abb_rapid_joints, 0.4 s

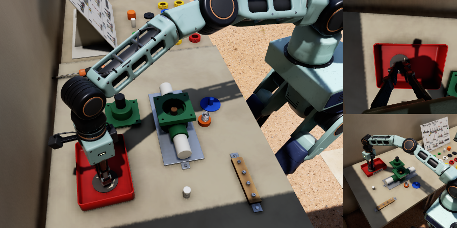R joints 7 77 45 39 -45 74 13, 727 79 37, 3 1 -100, 12 -99 -1, 17. Torso joints 347. Base. Camera 726 516 717, -27 -62 -74, -92 40 1
MoveAbsJ [7.0,76.5,44.8,38.8,-45.0,73.5,13.2], vmax, fine, tool0;
g_MoveTo 16.9;
Set_torso [346.6];
Set_base [0.0,0.0,0.0];

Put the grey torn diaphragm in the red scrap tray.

MoveAbsJ [7.1,76.5,44.8,39.0,-45.0,73.4,13.3], vmax, fine, tool0;
g_MoveTo 36.1;
